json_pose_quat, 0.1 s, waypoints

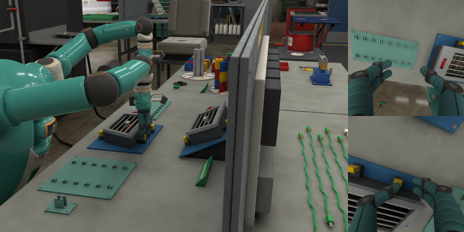R 471 72 52, 1 0 -100, 22 -98 1, 26, tips 0 -21 144, 12 21 147, -12 21 147. L 433 400 143, 0 0 -100, -3 -100 0, 60, tips 0 39 145, 12 -38 147, -12 -38 147. Base. Camera 662 -1210 554, -6 94 -32, 100 7 0
{"right": {"position": [0.471, 0.072, 0.052], "rotation": [0.003, 0.994, 0.110, 0.006], "gripper": 0.026, "thumb": [0.000, -0.021, 0.144], "index": [0.012, 0.021, 0.147], "middle": [-0.012, 0.021, 0.147]}, "left": {"position": [0.433, 0.400, 0.143], "rotation": [0.000, -1.000, 0.015, -0.001], "gripper": 0.060, "thumb": [0.000, 0.039, 0.145], "index": [0.012, -0.038, 0.147], "middle": [-0.012, -0.038, 0.147]}, "base": [0.000, 0.000, 0.000]}

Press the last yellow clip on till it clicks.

{"right": {"position": [0.472, 0.067, 0.051], "rotation": [0.021, 0.994, 0.110, 0.002], "gripper": 0.060, "thumb": [0.000, -0.046, 0.147], "index": [0.012, 0.040, 0.147], "middle": [-0.012, 0.039, 0.147]}, "left": {"position": [0.435, 0.399, 0.143], "rotation": [0.007, -1.000, 0.015, 0.002], "thumb": [0.000, 0.039, 0.146]}, "base": [0.000, -0.001, 0.000]}
